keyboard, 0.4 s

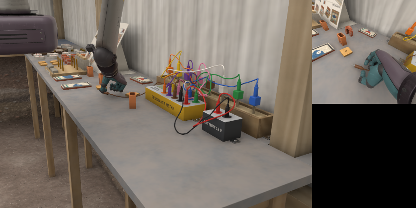R -195 337 1197, -39 87 30, 61 0 79, 10, tips 17 29 107, 18 65 108, 6 43 74, -10 40 66, -22 39 59. Base. Camera 352, 0 31 95, 100 -1 0

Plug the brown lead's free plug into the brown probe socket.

> a5 f4 w6 x1
